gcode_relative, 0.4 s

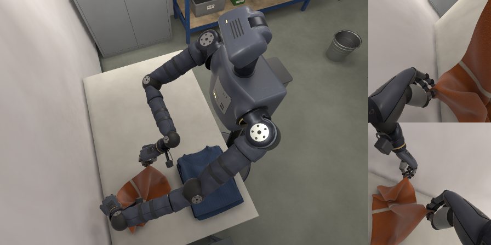R 506 73 1055, 18 10 -98, 96 -23 16, 0, tips 13 47 121, 23 55 125, 4 56 124, -12 50 122, -28 53 109. L 720 194 995, 18 2 -98, -36 93 -4, 1, tips 20 -43 122, 28 -59 126, 4 -59 125, -12 -52 122, -28 -55 109. Base. Camera 407 415 2113, -12 -42 -90, -94 35 -4

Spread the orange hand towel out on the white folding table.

T1 G91 G1 X0.0 Y0.4 Z4.7
T2 G91 G1 X0.5 Y0.1 Z4.9 A0.0 B0.0 C0.0 S0.0
